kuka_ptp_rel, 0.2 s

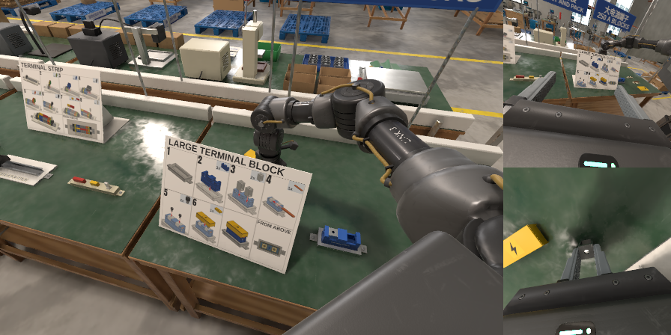R joints 81 34 -106 69 -71 -7 29, 587 -378 860, 2 -14 -99, -99 -12 0, 25. L joints -17 61 41 112 -59 46 -121, 408 408 1172, 43 -90 -10, -90 -44 4, 110. Torso joints 810. Head -29 46. Camera 121 -39 1508, 61 -33 -72, -48 -88 0

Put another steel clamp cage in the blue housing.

R: PTP_REL {A1 1.91, A2 1.72, A3 0.76, A4 3.43, A5 -2.15, A6 -0.11, A7 0.90}
R: GRIP(13.6)
L: PTP_REL {A1 -0.11, A2 -0.08, A3 0.21, A4 0.13, A5 -0.06, A6 0.00, A7 0.03}
